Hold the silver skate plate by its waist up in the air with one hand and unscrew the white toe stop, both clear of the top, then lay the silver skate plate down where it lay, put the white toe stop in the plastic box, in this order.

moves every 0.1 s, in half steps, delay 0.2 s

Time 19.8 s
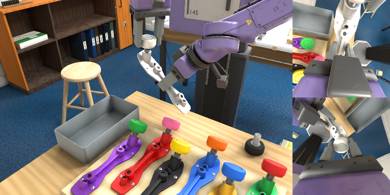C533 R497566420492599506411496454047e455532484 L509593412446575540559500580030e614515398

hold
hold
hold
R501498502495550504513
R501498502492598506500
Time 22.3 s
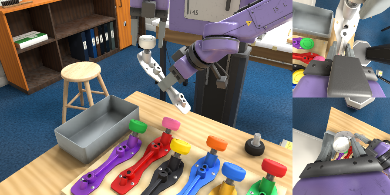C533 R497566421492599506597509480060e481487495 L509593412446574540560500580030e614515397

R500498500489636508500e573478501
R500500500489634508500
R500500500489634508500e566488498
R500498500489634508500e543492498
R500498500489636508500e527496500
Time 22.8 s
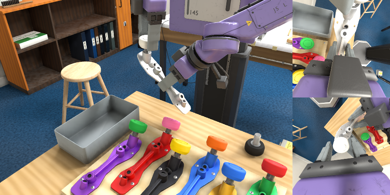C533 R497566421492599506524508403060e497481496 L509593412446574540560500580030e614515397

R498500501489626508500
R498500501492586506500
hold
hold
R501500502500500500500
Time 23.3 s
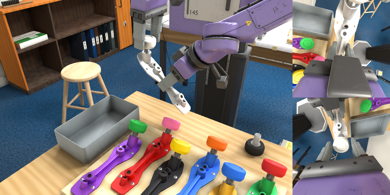C533 R497566421492599506436499423060e508480495 L509593412446574540560500580030e614515397

hold
R501500502502492499483
R501498502505450496500e466502501
R501498502508404494500
R500500500511374492500
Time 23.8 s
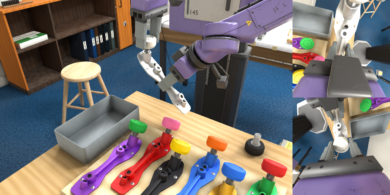C533 R497566421492599506439500421047e508480495 L509593412446574540560500580030e614515397

R498498501511366492495e421514501
R500498500512364489500
R501498502512364489500
R501498502513364490500e425528496
R501496502511366492500
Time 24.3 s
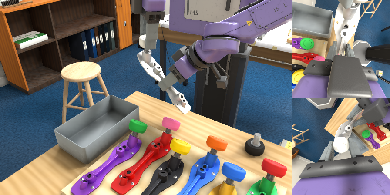C533 R497565421491599506536509407047e492482496 L509593412446574540560500580030e614515397

R500496500513366490500
R500498500513366490500e434544492
R500498500512364489500
R501498502512364489500
R501498502513366490500e450550490
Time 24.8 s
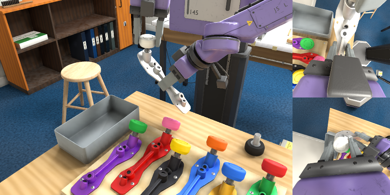C533 R497565421491599506599509493047e476490495 L509592412446574540560500580030e614515397

R503498500513366490500
R503498500513366490500
R501498502512364489500e462552489
R501498502512364489500
R500498503513364490500e469558485
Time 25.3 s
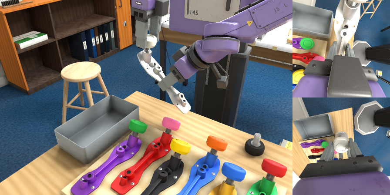C533 R497565420491599506551499586047e465501492 L509592412446574540560500580030e614515397

R501498502513366490500
R501498502511366492500e478558484
R501498502511366492500
R501498502513364490500
R501498502513364490500e490556483
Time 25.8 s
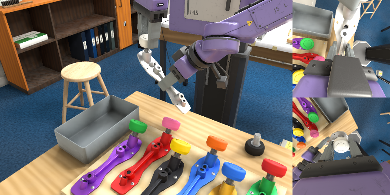C533 R497565421492599506445490583047e458514489 L509592412446574540560500580030e614515397

R501498502511364492500
R500498500511366492500
R500498500511366492500
R500498500513364490500e498530494
R501498502511372492500e500510497
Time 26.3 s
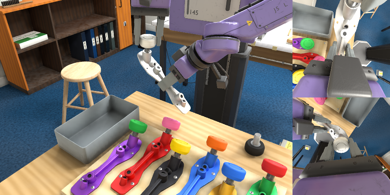C533 R497565421491599506401492486047e455527485 L509592412446574540560500580030e614515397

R501498502508414494500
R501498502503460498500
hold
hold
hold
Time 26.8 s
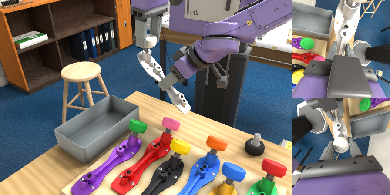C533 R497565421491599506435499424047e455531484 L509593412446574540560500580030e614515397

R501498502497548502513
R501498502492596506500
R500496500490624507500
R500498500489628508500e504446519
R500500500489630508500
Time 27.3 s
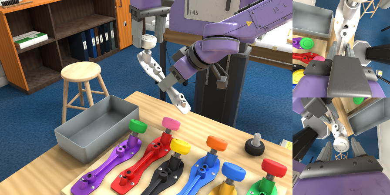C533 R497565421491599507411495454060e456527485 L509593412446574540560500580030e614515397

R501500502489630508500e511450514
R501500502489630508500
R501498502489628508500
R500498500489628508500e521450515
R500498500489628508500
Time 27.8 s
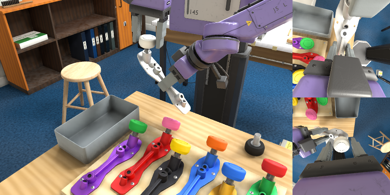C533 R497565421492599506418490556060e458514489 L509593412446574540560500580030e614515397

R500500500490628507500
R498500501490630507500e530452513
R501500502489630508500
R501500502489628508500e537456513
R501498502489628508500
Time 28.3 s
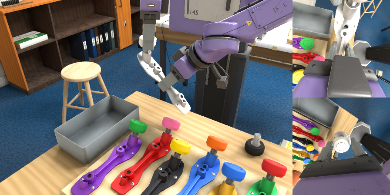C533 R497565421492599507509494599060e464502492 L509593412446574540560500580030e614515397

R500498500490628507500e544458510
R500498500490628507500
R500500500490628507500
R500500500489630508500e556462508
R501500502489630508500
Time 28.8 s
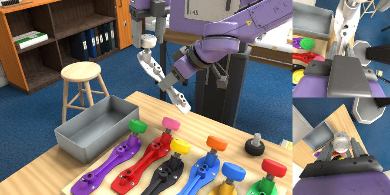C533 R497565421492600506591504540060e475491494 L509593412446574540560500580030e614515397

R501500502489628508500
R500498500490628507500e567474503
R500498500490628507500
R500498500490630507500
R500500500489628508500e569486499
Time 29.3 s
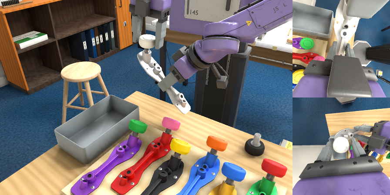C533 R497565421492600506579510439060e490483496 L509593412446574540560500580030e614515397

R500498500489628508500e547492500
R500500503490628507500e522498499
R498500501490622507500e504500499
R500500500494582505500
R500500500497538502500
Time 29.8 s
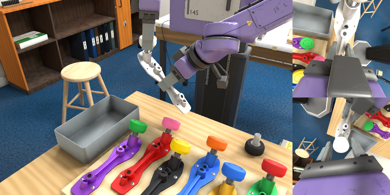C533 R497565421492600506485505401060e503480496 L509593412446574540560500580030e614515397

hold
R501498502
hold
hold
hold
R500500500503450498483e466504501
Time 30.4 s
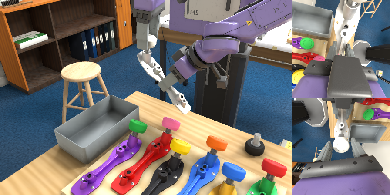C533 R497565421492600506459502409060e503480496 L509593412446574540560500580030e614515397

R501500502508400494500
R500500500511370492500
R498500501511366492500e423520500
R500498500510364490495
R501498502510364490500
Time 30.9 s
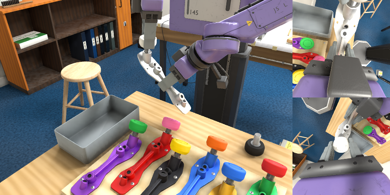C533 R497565421492599506520508402047e495481496 L509593412446574540560500580030e614515397

R503498500510364490500e429536495
R503498500511366492500
R502498499511366492500e434546492
R500498500512364489500
R500498500512364489500
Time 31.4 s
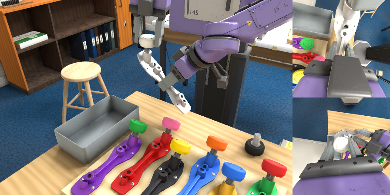C533 R497565421491599506597510476047e478488495 L509593412446574540560500580030e614515397

R501498502512364489500e450550490
R501498502510366490500
R503498500510366490500e458556486
R503498500511366492500
R501498502513364490500e469556485
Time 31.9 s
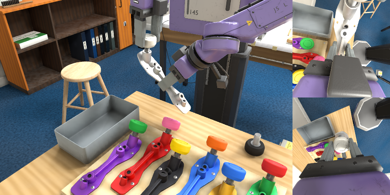C533 R497565421492600506564501577047e466500493 L509592412446574540560500580030e614515397

R501498502513364490500
R501500502512364489500e474558485
R501500502510366490500
R501500502511366492500e483558483
R501498502511364492500
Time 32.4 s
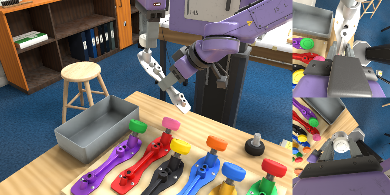C533 R497565421492600506458491591047e459512489 L509592412446574540560500580030e614515397

R500498500511364492500
R500498500511364492500e492556486
R501498502511366492500
R501498502510364490500e499542486
R500498500510364490500e500522493
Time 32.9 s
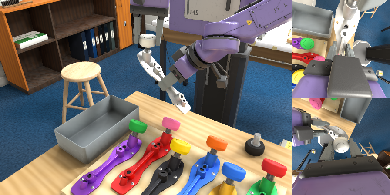C533 R497565421492599506400491502047e456525486 L509593412446574540560500580030e614515397

R501498502510364490500e499510498
R501498502511374492500
R501498502508414494500
hold
hold
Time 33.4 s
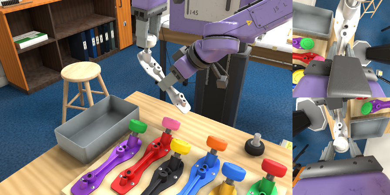C533 R497565421492599506451501413047e455532484 L509593412446574540560500580030e614515397

hold
R501498502497548502513
R501498502492598506500e498464511
R500498500489630508500
R501500502489636508500
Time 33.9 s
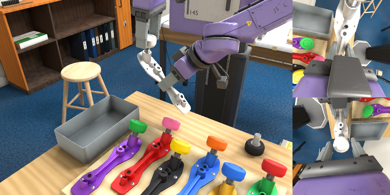C533 R497565421492599506443500418060e456532484 L509593412446574540560500580030e614515397

R500500500489636508500e506446518
R500500500489636508500
R500500500489634508500e512448516
R501498502489634508500
R501498502489634508500e516448515
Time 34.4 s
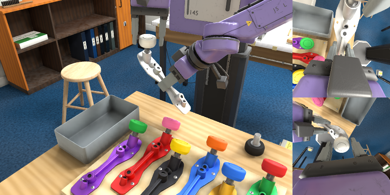C533 R497565421492599507402491515060e457519487 L509593412446574540560500580030e614515397

R501498502489636508500
R500500500489636508500e523450515
R500500500489636508500
R500500500489634508500e532452513
R500498500489634508500
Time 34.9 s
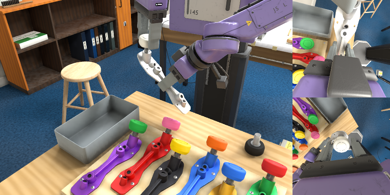C533 R497565421492599506471492595060e461506491 L509593412446574540560500580030e614515397

R501498502489634508500
R501498502489636508500e546452511
R501500502490636507500
R500500500490636507500
R500500500489634508500e558458507
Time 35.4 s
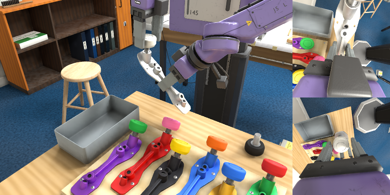C533 R497565421492600506573502568060e471494494 L509593412446574540560500580030e614515397

R500498500489634508500
R501498502489634508500
R498498501489636508500e568470505
R500500500489636508500
R500500500489634508500
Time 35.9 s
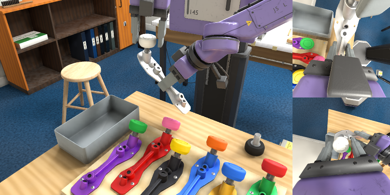C533 R497565421492600506593509464060e485484496 L509593412446574540560500580030e614515397

R500500500489634508500
R501498502489634508500e557492500
R501498502489636508500e527498500
R498500501490628507500e502500499
R498500501494586505500
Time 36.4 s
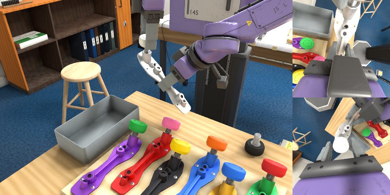C533 R497565421492599506508506401060e502480496 L509593412446574540560500580030e614515397

Re493500500
R503500500498508501500
hold
hold
R498500501505450496483
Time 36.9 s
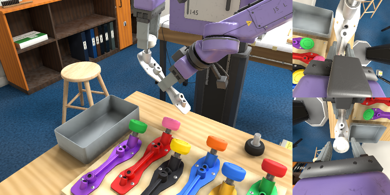C533 R497565421492599506459502409060e502480496 L509593412446574540560500580030e614515397

R498498501508400494500
R500498500511370492500e427516502
R500498500511366492500
R500498500510364490500
R500496500510364490495e424530499
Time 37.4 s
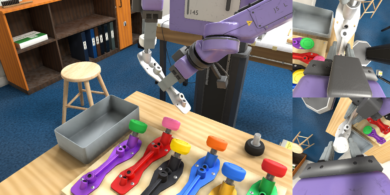C533 R497565421491599506521508402048e495481496 L509593412446574540560500580030e614515397

R501496502510364490500
R500496500510366490500e431540494
R502498499512366489500
R502498499512366489500e440548490
R503498500510364490500
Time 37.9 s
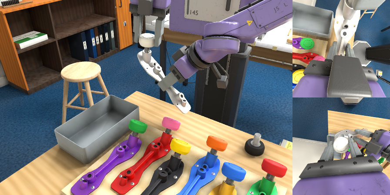C533 R497565421491599506597510477048e478488495 L509592412446574540559500580030e614515397

R503498500510364490500e447552489
R503498500510364490500
R501498502512366489500e458554486
R503498500512366489500
R503498500512366489500e468556487
